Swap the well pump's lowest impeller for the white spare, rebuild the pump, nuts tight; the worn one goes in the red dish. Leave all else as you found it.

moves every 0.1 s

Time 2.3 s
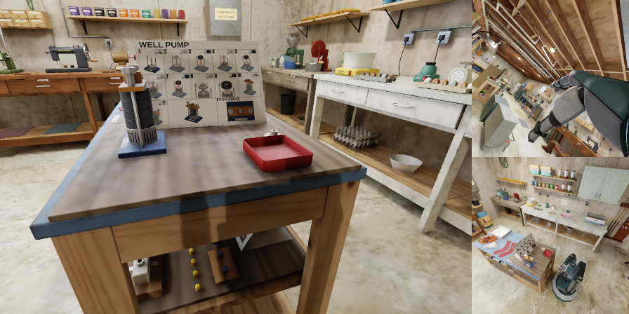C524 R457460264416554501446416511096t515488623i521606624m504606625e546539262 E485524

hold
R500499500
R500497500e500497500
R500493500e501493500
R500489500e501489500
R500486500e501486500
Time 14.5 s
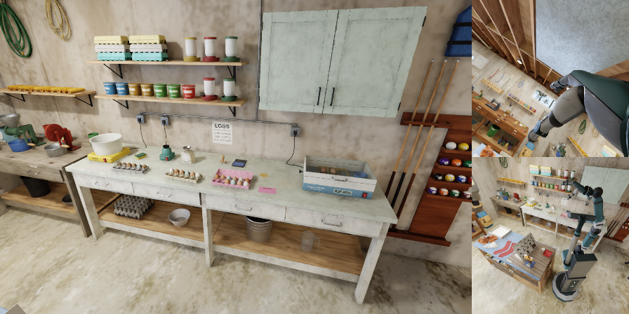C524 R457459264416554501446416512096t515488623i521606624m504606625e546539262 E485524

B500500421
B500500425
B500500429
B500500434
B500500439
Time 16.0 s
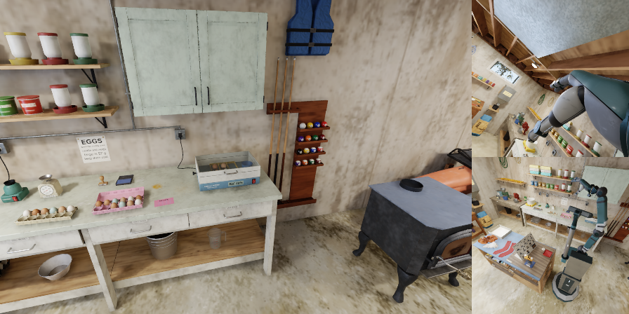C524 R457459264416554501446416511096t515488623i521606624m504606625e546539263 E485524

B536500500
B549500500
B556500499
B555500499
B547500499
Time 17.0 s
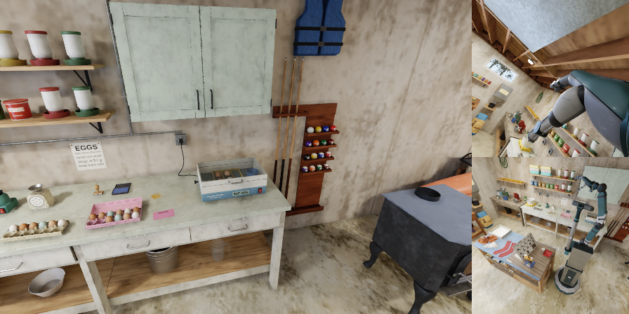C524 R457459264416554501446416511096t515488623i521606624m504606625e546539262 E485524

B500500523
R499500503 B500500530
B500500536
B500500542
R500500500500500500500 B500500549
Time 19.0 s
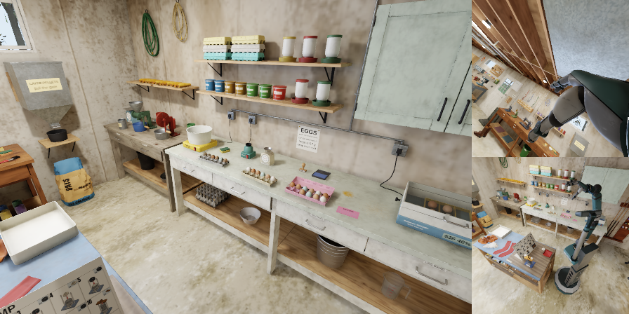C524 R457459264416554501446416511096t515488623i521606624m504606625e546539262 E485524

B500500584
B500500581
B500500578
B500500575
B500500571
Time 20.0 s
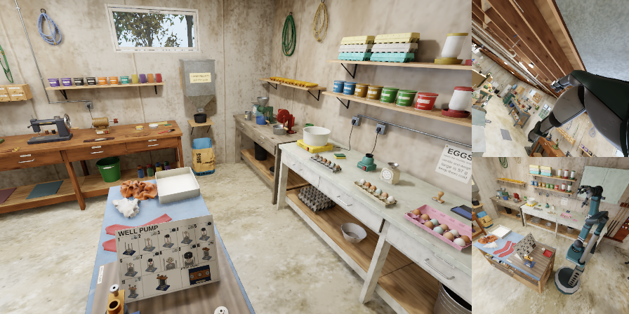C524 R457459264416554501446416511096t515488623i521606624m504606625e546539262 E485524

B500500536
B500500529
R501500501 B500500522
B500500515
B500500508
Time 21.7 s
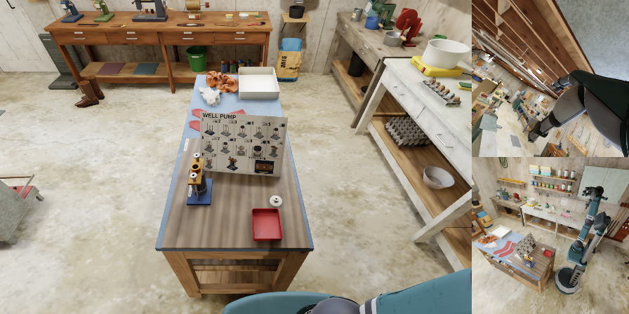C549 R470449278420554525452416526096t515488623i521606624m504606625e555529251 E501549

hold
hold
hold
R500500500
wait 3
Ri499500500m500495500
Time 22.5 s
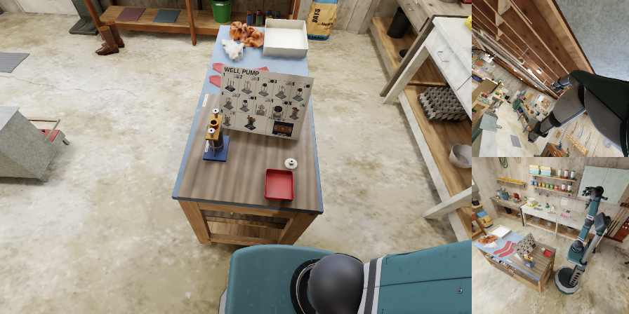C555 R474447282422554531454416530096t515488623i521606624m504606625e557526249 E506556

Ri497500500m500471496
Ri495500500m501446477
Ri495500500m502446460
Rm502466454
Rm501488469
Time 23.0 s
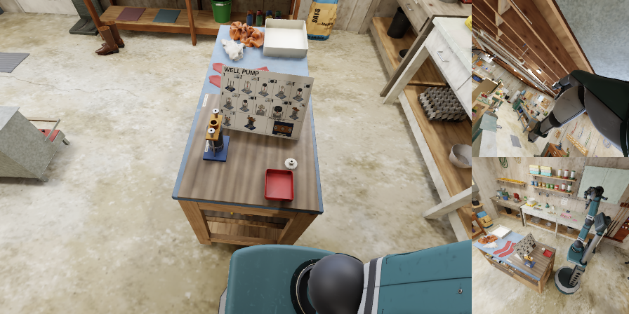C555 R474447282422554531454416530073t515488623i516605624m506546588e557526249 E506556

Rm500499488
Rm500500496
hold
hold
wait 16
R488500501500498500500t500510502i500484502
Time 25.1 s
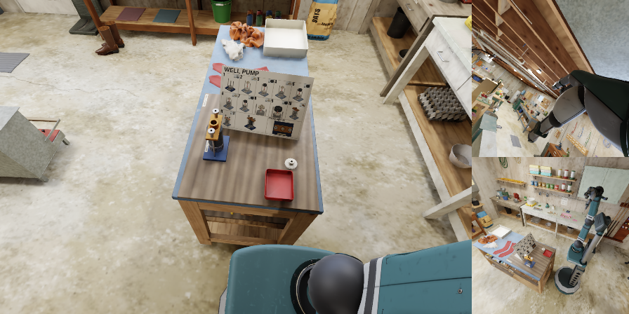C555 R474446282422554531454416530072t515488623i515605624m506544574e557526249 E506556

R474501502500496500500t500512502i500483502
R456501503500494500500t500512501i500485501
R445501503500494500500t500511500i500490500
R443504504499495500500t500509500i500489500
R449509507498497500500t500510500i500489500
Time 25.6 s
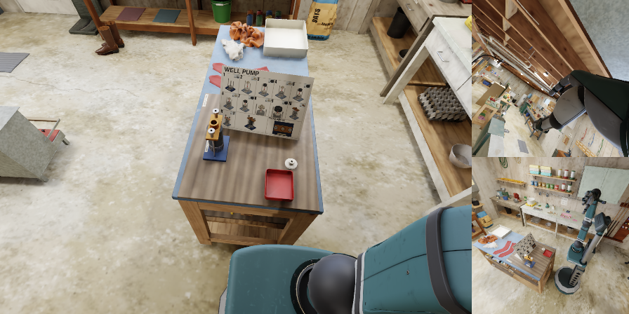C555 R450448284420555523451417526042t515506625i515582626m506544574e543525255 E506556

R461515513497500500500t500510500i500490500
R472523519496502500500t500509500i500495500
R484532527494506499500t500509500i500497500
R493538534493508499500t500502499i500493499
R499543538492509499500t501517497i502479495m500500498
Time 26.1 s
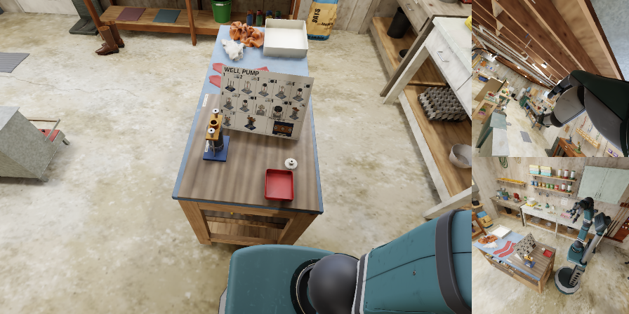C555 R439463297422558524452421538026t515517624i515571625m506544574e545525254 E506556

R501545540491510498500t500504499i500496499m500499500
R501546541491510498500t499501500i499506501m500500501
R501546542491510499500t499495501m500500501
R502545542491510499500
R502545542491510499500
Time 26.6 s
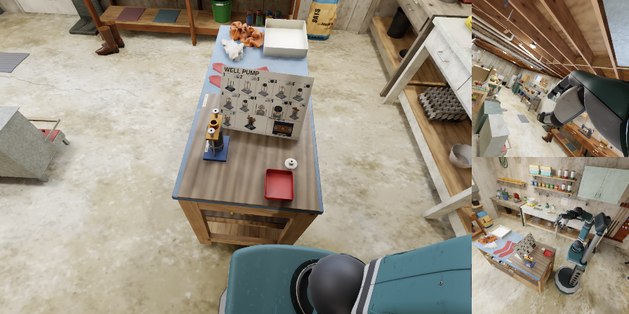C555 R439487317427563526459429558023t515520624i515573626m506544574e551526249 E506556

R502546542491510500500t500499500i500501500
R502546542491509500500
R502546542491509500500
R502545542492509500500
R502546542492509500500
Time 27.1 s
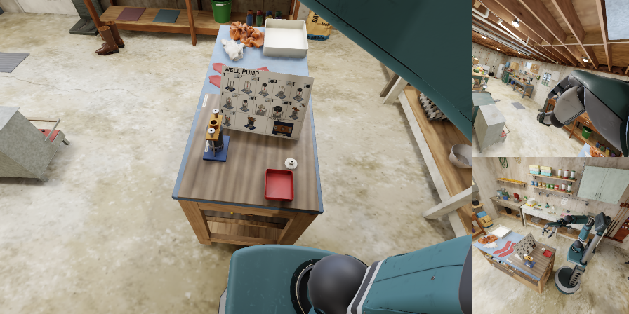C555 R439511338431567527470440574024t515520624i515574626m506544574e549525249 E506556

R502546542491508501500
R502546541491508501500
R502546541492508501500
R502546542492508501500
R502545542491508502500
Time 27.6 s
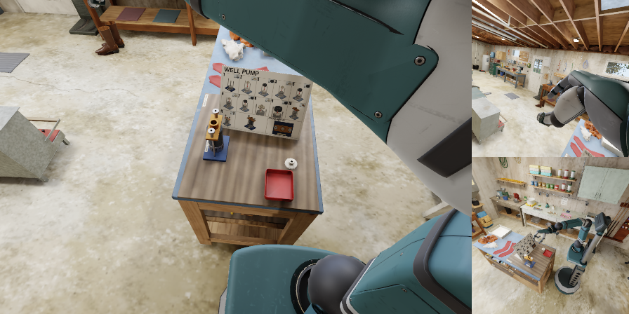C555 R440535359433570526483452586024t515520624i515574626m506544574e542525256 E506556

R502545541492508502500
R502546541492508502500
R502546541492507502500
R502546541492508502500
R502546541492507502500
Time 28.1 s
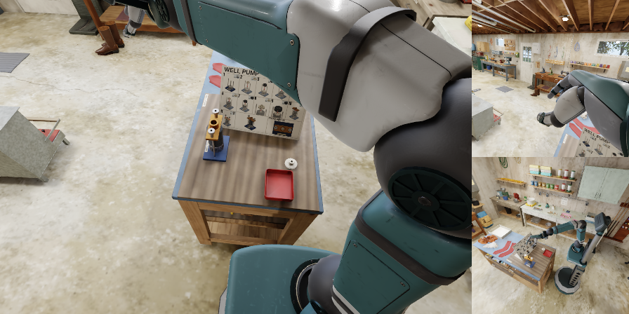C555 R440559379433571524496465594024t515520624i515574626m506544574e532526268 E506556

R503546541492507503500
R503546541492507503500
R502545541493507503500
R502546541493507503500
R503546541492507503500
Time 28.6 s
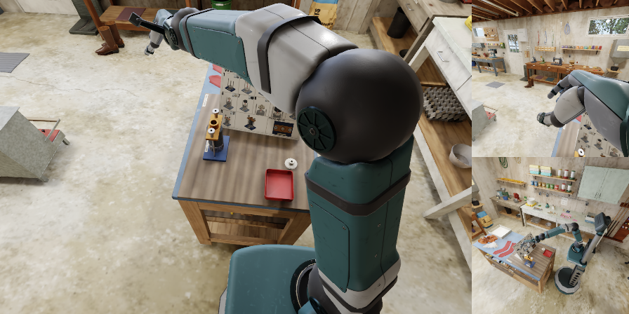C555 R440583400433571522510479597024t515520624i515574626m506544574e522533286 E506556

R503546541492507503500
R503545541493507503500
R502546540493507503500
R503546540493507503500
R506546537494507503500
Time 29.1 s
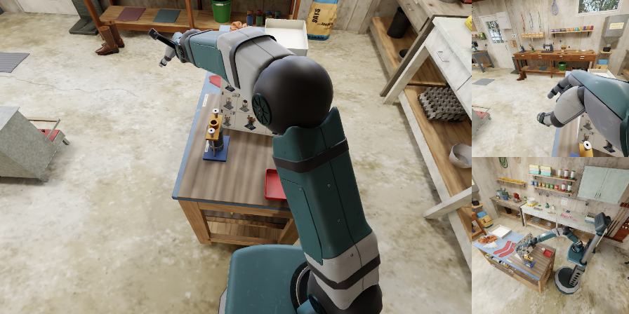C555 R441607421432570521523494597024t515520624i515574626m506544574e514547306 E506556

R510546532495507503500
R516546525496506502500
R522546518497506502500
R530547510498506501500
R535547504500505500500
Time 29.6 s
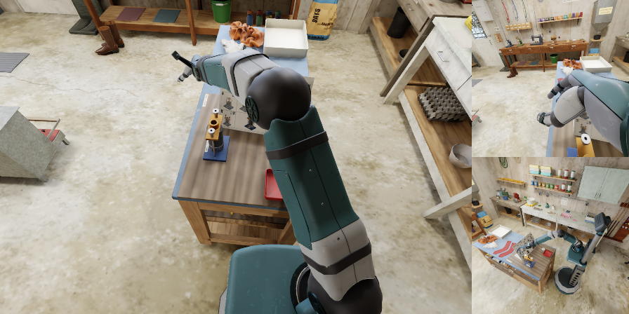C555 R452632430432569523533500594024t515520624i515574626m506544574e513559317 E506556

R538547500500505500500
R538547499500505500500
R537547500500505500500
R535545500500505500500
R531539500500504500500
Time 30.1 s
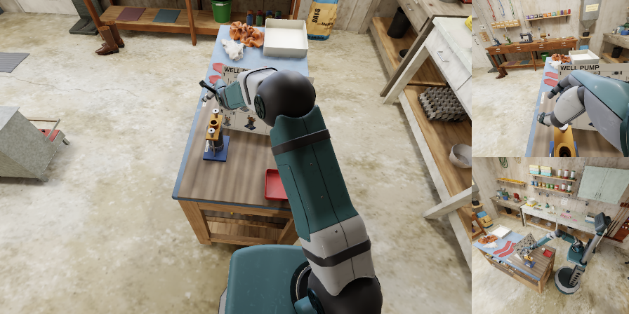C555 R470656430434569530541500591024t515520624i515574626m506544574e517564323 E506556

R525530499500503500500
R518520499500503500500
R511512500
R505506500
R502502500
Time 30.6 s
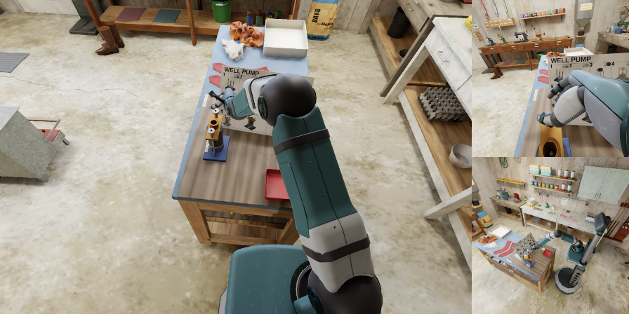C555 R476664430435569532544500590024t515520624i515574626m506544574e519568326 E506556

hold
hold
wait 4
R501508498
R502517497
R502522496
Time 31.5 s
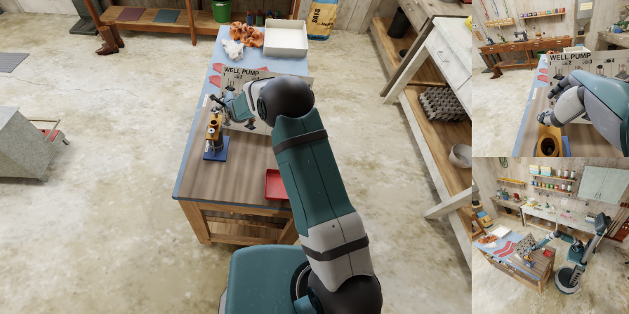C555 R477668429435569532544500590024t515520624i515574626m506544574e519569327 E506556

R502522497
R501517498
R501512499
R500505500
R500502500
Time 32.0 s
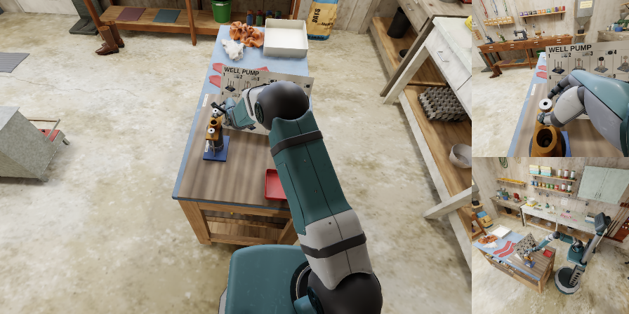C555 R477674428435569532544500590024t515520624i515574626m506544574e518574329 E506556

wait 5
Rt500512500i500487500
hold
Rt500512500
Rt501500500i500497499
Rt501506498i501491497m500500499
Rt502513496i503484495m500500497
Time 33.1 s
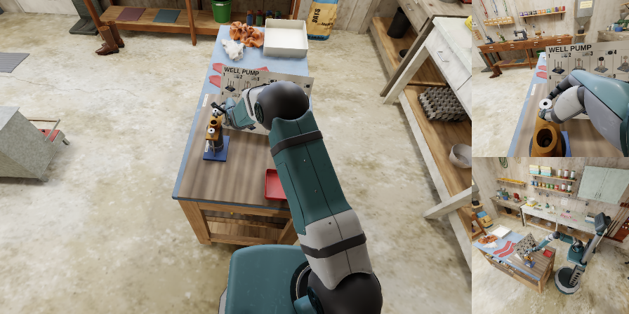C555 R477674428435569532544500590012t515527625i515564626m506544574e518574329 E506556

Rt501518494i503481493
Ri503482494m500500497
Rt501518495i503481494m500500497
Rm500500497
Rm500500497
hold
Rm500500497
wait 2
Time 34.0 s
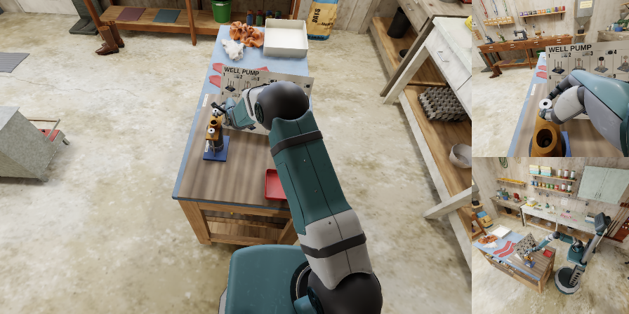C555 R477675428435569532544500590011t515528624i515563626m506544567e518574329 E506556

R500499499m500500497
hold
R499499499
hold
hold
R498498501496493488500
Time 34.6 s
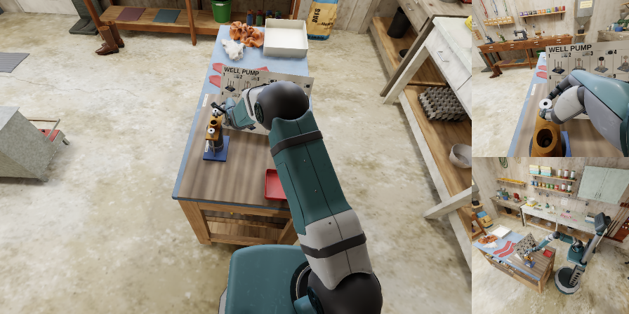C555 R477675428435569532544500590010t515528624i515563626m507544563e518574329 E506556

R496496502491485477500
R495496503491477470500
R494496503493472468500
R494497502497466467500
R493498501500462467500
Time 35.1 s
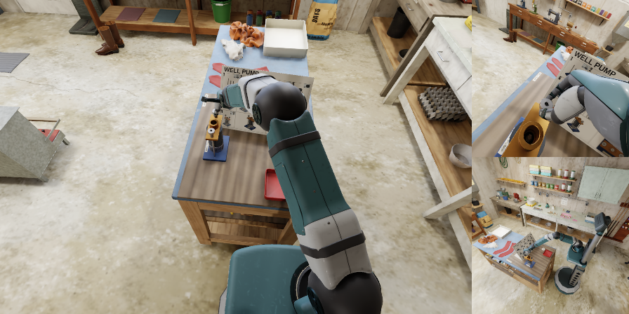C555 R476674429472596502503499600010t515528624i515563626m507544563e517575330 E506556

R493498499505459468500
R494499497509457470500
R495500495514458472500
R496501494519459473500
R497502493523463476500
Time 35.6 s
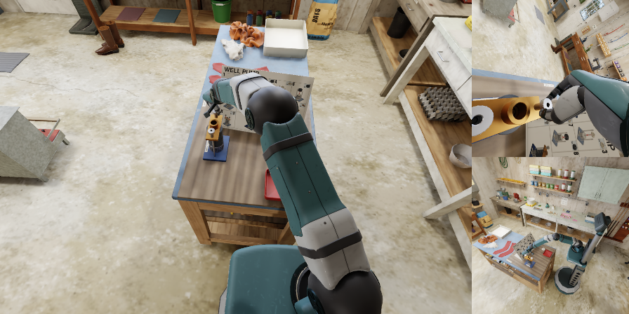C555 R475674428521596519434499575010t515528624i515564626m507544563e513576329 E506556

R499503494525468478500
R501503494527474481500
R501503494526479485500
R501502496517488491500
hold
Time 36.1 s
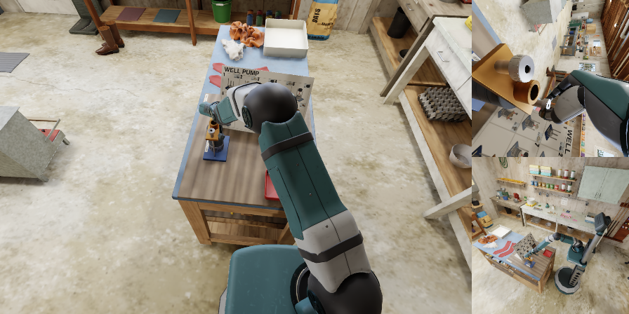C555 R475674428529570566409500540010t515528624i515564626m507544563e512573326 E506556

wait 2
Rt501509498i502490497
R501500500t500499500i500499500
Rt500498500i500502500
R501500500499501501500t500496500i500504500
R501498502494507508500t500490500i500511499m500500502
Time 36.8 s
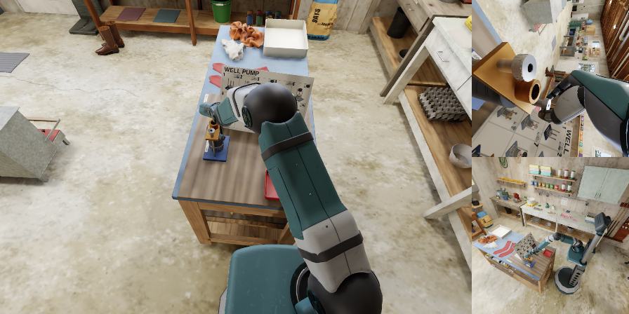C555 R476675428529571565409499541015t515525624i515567626m507544563e512573327 E506556

R502496505488515516500t500483500i500521499m500498504
R503494508483522523500t500486500i500516499m500499507
R503494509481527527500t500492500i500508500m500499507
R504495510481529528500m500501506
R504496509482529527500m500501504
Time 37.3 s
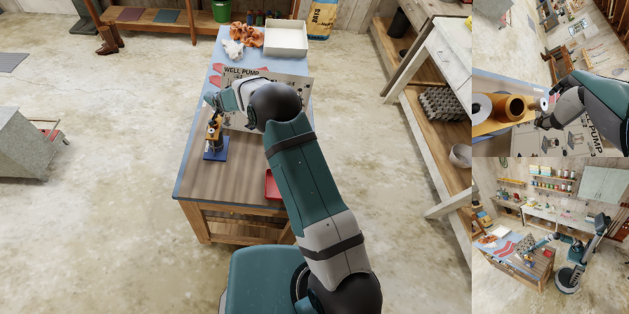C555 R477673431512595530440483579038t515511624i515584626m507543572e514574328 E506556

R503497507484527524500i500499500
R503497506486523519500
R503498504492514511500m500500501
hold
R500500500500501501500
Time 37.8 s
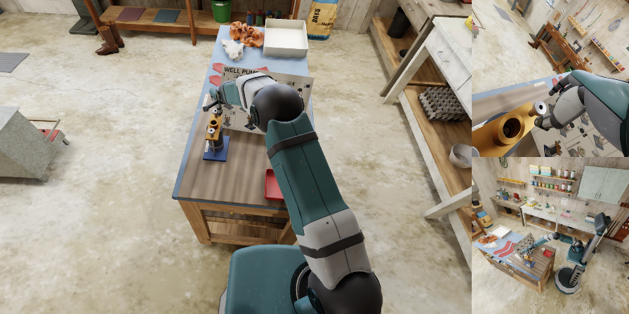C555 R477672432496599513468486594038t515511625i515583626m506543574e516576330 E506556

hold
R501500500
hold
hold
R500500500
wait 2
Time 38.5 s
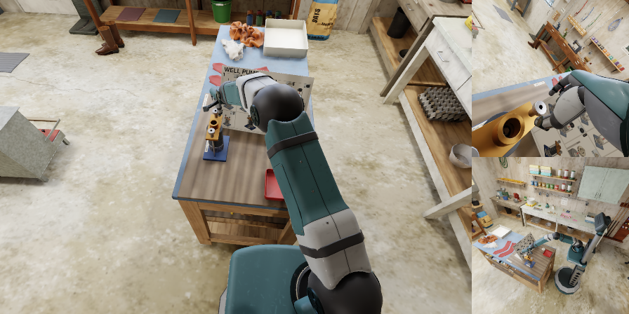C555 R477672432495599513468486594038t515511625i515583626m506543574e516576330 E506556

R501501512500501500500
R501502523
R496503525
R489501520
R481500510500498500500t502504500
